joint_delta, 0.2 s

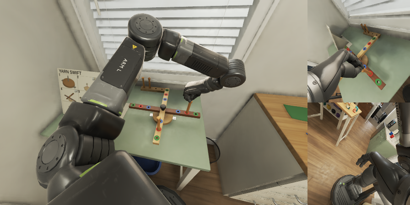R joints 138 59 -127 134 -52 110 33, 222 -306 1041, 0 0 -100, -83 -56 0, 44, tips 15 17 125, 24 76 126, 6 76 125, -10 40 66, -21 39 60. L joints 118 24 -123 91 98 -104 162, 483 223 1000, 7 4 -100, 22 -98 -2, 0, tips 15 -47 122, 25 -48 125, 5 -47 123, -10 -40 61, -21 -40 55. Torso joints 289. Base. Head 45 43. Camera 70 57 1383, 49 52 -70, 71 -70 -3

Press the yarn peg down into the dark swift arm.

R500500500499501501500500t500500500i500500500m500500500r500500500l501500499 L501500501500503499498501t505468481i493517491m500515491r500499497l500499498 B500500500
